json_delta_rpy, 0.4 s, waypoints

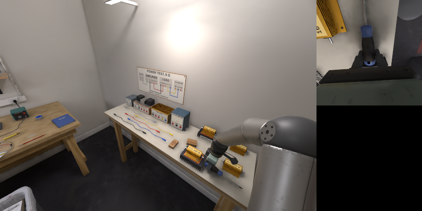R 515 -78 30, 5 6 -100, -83 55 -1, 33. Base. Camera 23 163 684, 87 13 -47, 14 -99 0

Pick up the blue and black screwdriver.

{"arm": {"position": {"x": -3.6, "y": -4.7, "z": 77.8}, "rotation": {"roll": 22.1, "pitch": -13.4, "yaw": -2.7}, "grip": 0.28}, "base": {"forward": -0.2, "left": 0.2, "turn_left": 0.0}}
